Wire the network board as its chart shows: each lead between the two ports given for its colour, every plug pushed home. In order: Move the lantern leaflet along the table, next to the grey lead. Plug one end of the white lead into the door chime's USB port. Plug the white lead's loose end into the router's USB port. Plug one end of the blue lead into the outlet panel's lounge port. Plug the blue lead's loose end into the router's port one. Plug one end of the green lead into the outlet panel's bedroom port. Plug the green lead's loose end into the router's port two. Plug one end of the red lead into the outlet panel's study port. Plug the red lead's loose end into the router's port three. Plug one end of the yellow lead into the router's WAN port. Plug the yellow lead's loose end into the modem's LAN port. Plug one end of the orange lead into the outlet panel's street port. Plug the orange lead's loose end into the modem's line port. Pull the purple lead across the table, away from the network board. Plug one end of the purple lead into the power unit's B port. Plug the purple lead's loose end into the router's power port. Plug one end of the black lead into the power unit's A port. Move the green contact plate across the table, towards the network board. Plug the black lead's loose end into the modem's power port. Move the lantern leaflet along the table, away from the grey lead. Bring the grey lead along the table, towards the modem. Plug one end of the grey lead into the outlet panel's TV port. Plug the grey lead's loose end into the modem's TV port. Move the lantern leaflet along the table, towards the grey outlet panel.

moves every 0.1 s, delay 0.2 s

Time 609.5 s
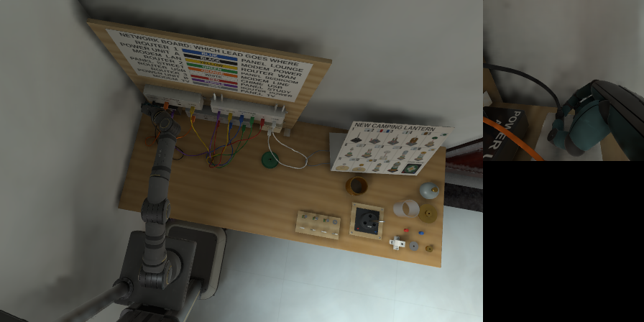C578 R410790374498570571404479518003t516528591i516547592m506538553e429753261

R505502508
R505502509
R505502509
hold
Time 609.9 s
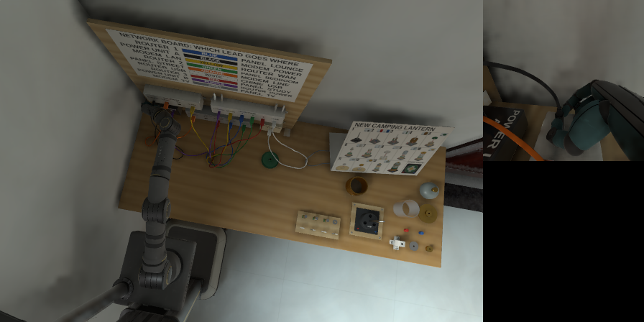C578 R410790375498570571404479518002t518528591i516547591m506538553e429755262

hold
R504502506
hold
hold
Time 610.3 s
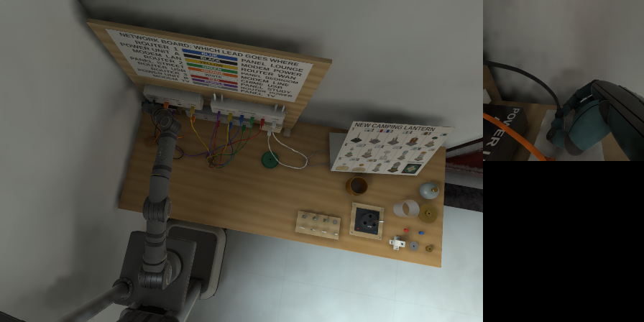C578 R410790376498570571404479518002t518528591i516547591m506538553e429757263

hold
R503500502t500513493i502488494
R501499499500500500500t499500500i500499500
Rt500499500i500501500
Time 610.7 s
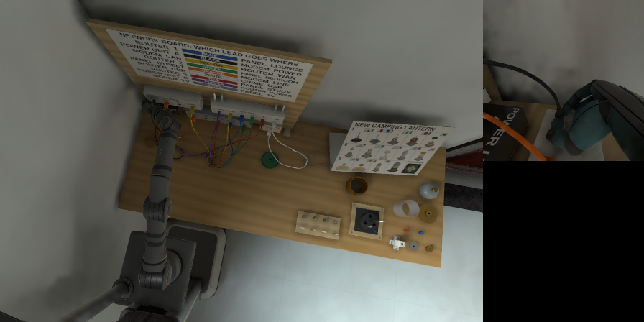C578 R410790376498570571404479518002t518528591i516547590m506538553e429758263

R500498497t500498500i500502500
R499495489t500498500i500502500
R496489477t500497500i500503500e504464479
R494478463t498492500i499509500m500499503
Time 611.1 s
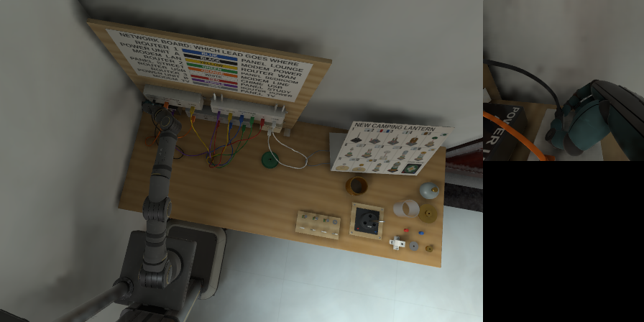C578 R410790376498570571404479518004t518526591i516548591m506538553e429756262

R492470454t497493500i499510500m500498506
R491464450t497496499m500498506
R492464452t498499499i499504500m500500505
R494474466t498500500m500501504
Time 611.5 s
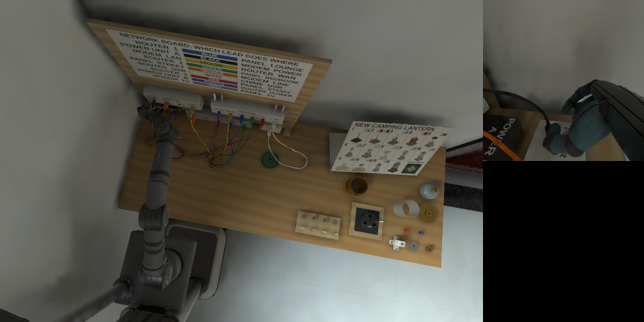C578 R408784366498570572404479518015t517519591i515556591m506537556e430742253

hold
R500496495
hold
hold
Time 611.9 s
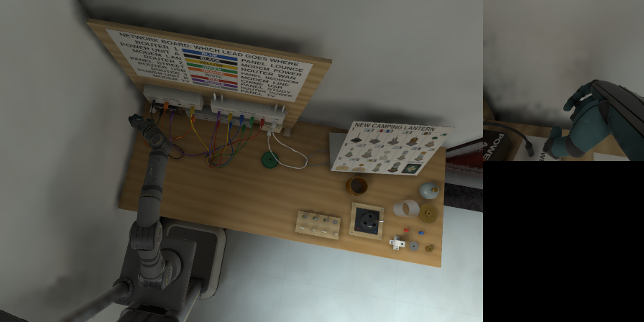C578 R406775354498570572404479518017t514519591i514560591m506537561e429730241

R501498500
R501494500e501495500
R501487500e501487500
R501477500e501478500
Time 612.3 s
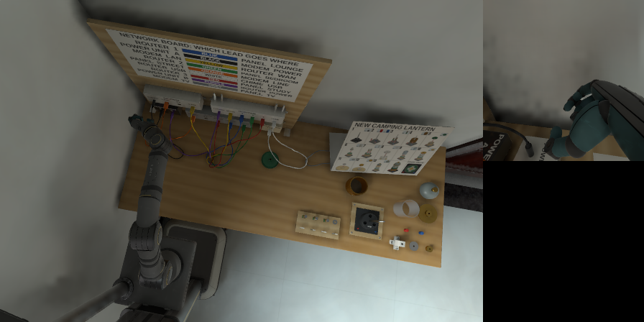C578 R406775353498570571404479518017t514519591i514560591m506537562e429730241

R501470500e500473500
R500466500e499471499
R500467500e499472499
R500471500e500473500
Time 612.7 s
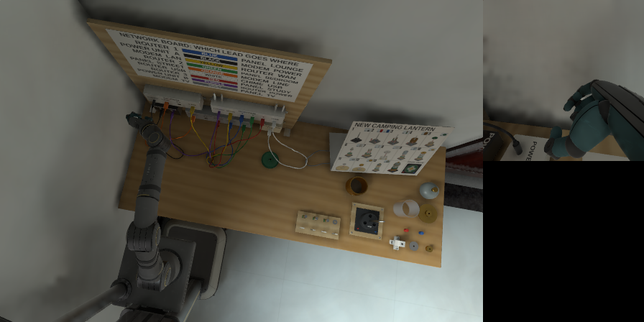C578 R406767354498570571404479518017t514519591i514560591m506537562e429724241

R501479500e501474501
hold
hold
hold
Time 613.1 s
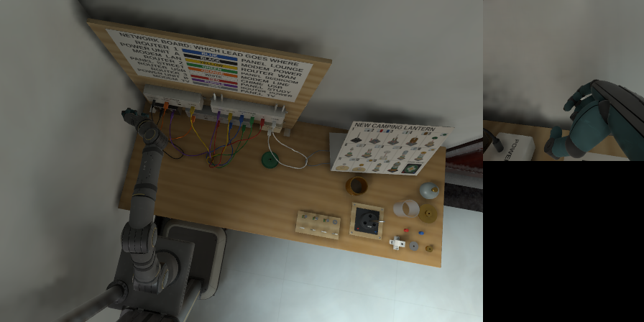C578 R406758354498570571404479518017t514519591i514560591m506537562e429715241

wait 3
Ri500500501
Rt500498504i499504506m499500506
Rt500489511i500514512m499503521
Rt502478513i502524512m498523538
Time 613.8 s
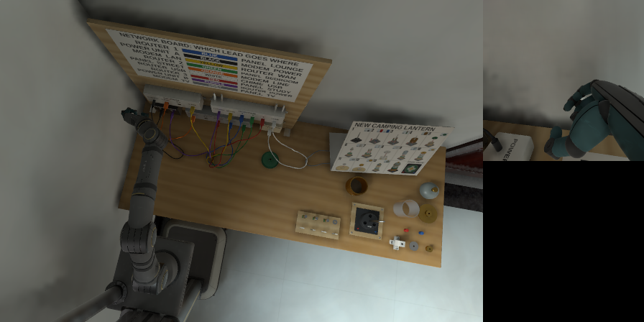C578 R406758354498570571404479518018t514519591i514560591m506537562e429713241

Rt501474508i503520507m498544535
Rt499482502i504514501m498545521
Rt498492499m501531506
Rt498497499m501516500
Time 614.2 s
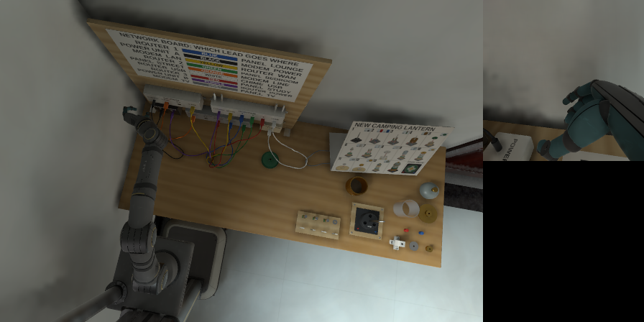C578 R406758354498570571404479518059t515498604i515584605m503556600e429713241

hold
hold
hold
hold
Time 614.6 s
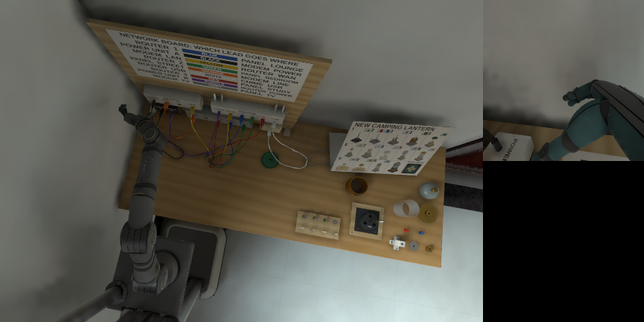C578 R406758354498570571404479518081t513490603i517587605m503589605e429713241

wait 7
R498500485t500505501i500498500m500498500
R495500471t500512501i500493500m500493500
R493499459t500516501i500489500m500488500
R493499459t500513500i500491499m500488500
R496500471t500511500i500490500m500488500
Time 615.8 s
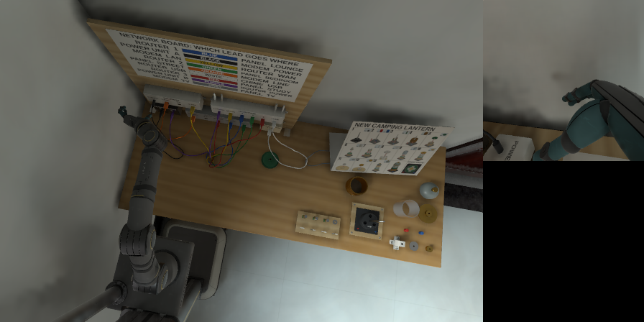C578 R405758350498570571404479518078t513495604i517584606m504587605e429711238

Rt500506500i500495500m500489500
Ri500495500m500495500
R500500500t500502500i501500500m500501500
Rt500509499i500496500m500499500
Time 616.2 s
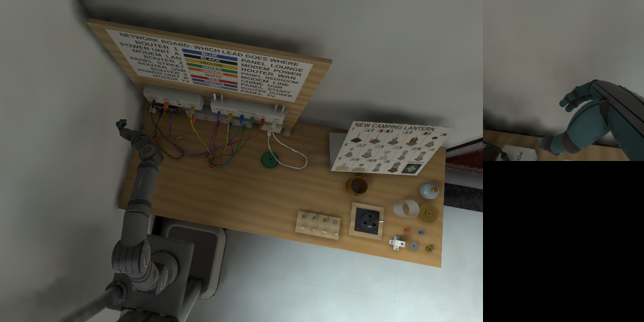C578 R403758339498570572404479518050t513510604i517572605m504572605e427706228

Rt500501500i500498500m500497500
Rt500506500i500495500 B500498500
Rt500496500i500499500 B500490500
B500479500
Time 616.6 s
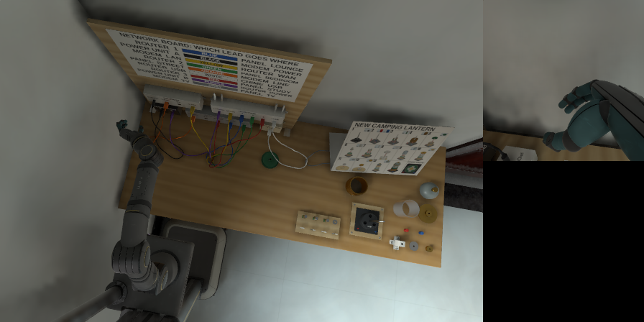C578 R403758339498570571404479518042t513515604i518568605m504570605e427706228

B500467500
B500457500
B500447500
B501439500
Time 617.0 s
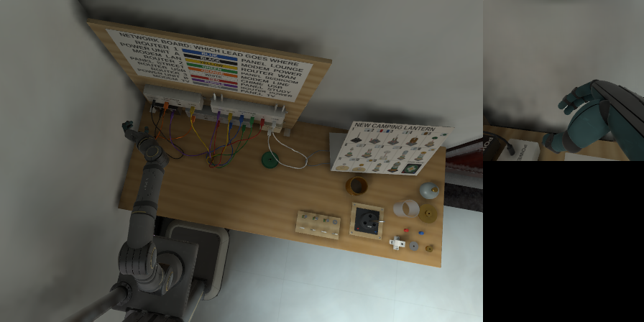C578 R410758338498570571404479518043t513512604i518567605m504568605e434706227

B501433500
B501429500
B500427500
B500426499
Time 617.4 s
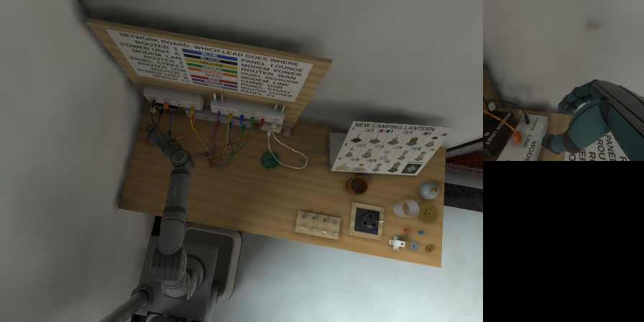C578 R433758334498570571404479518044t513511604i518567605m504568605e457706223

B500428499
B500432500
B500438500
B500445500
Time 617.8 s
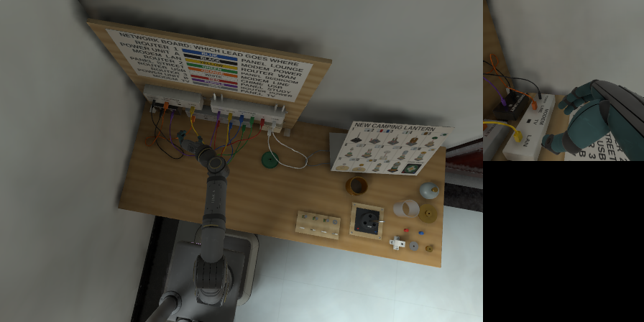C578 R461758328498570571404479518044t513511604i518567605m504568605e485706217

B501454500
B501464500
B500476500
B500487500
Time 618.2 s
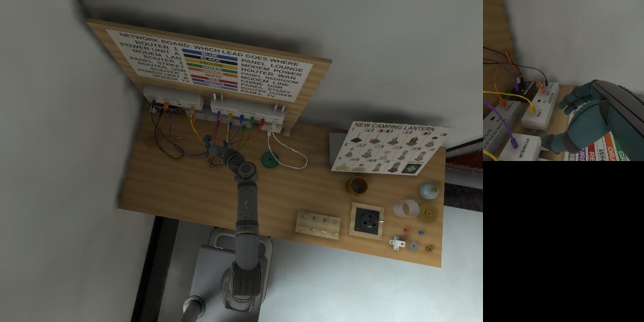C578 R484758324498570571404479518044t513511604i518567605m504568605e507706213

B500494500
B501491500
B501483500
B501473500
